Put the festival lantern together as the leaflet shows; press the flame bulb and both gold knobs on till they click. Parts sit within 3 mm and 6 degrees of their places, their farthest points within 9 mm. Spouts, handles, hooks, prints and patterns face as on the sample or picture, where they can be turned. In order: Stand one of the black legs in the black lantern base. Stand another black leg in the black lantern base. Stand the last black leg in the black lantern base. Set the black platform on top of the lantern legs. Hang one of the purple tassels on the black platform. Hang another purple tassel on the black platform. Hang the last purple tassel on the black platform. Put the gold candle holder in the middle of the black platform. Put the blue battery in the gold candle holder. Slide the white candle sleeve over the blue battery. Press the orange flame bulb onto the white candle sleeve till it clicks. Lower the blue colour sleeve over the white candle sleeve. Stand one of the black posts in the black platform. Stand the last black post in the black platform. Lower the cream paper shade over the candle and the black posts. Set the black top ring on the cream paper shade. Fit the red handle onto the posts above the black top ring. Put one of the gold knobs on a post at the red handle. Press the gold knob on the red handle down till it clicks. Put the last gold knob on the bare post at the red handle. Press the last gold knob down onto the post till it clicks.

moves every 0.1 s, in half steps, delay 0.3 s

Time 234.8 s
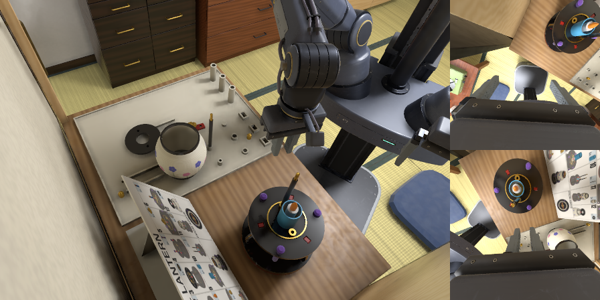C554 R534642352500600500403500476028e531577431 L609633331500600500416500555110e676552367

R434534592500520502500e502488573
R436532590500518502500e505490566
R437532587500518500500e506492560
R436534592500520500500e507496556
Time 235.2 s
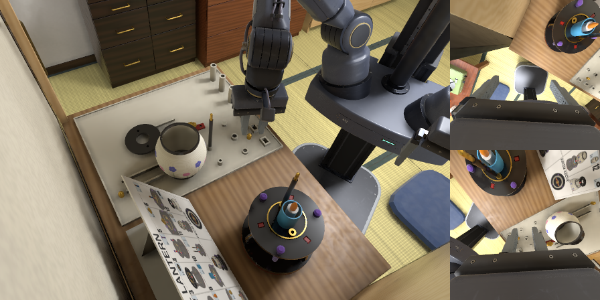C554 R520649371500600500401500490030e531574447 L609633331500600500416500555110e676552367

R436534592500520500500
R439534585500518500500
R458540562500514500500
R472546541502514500500
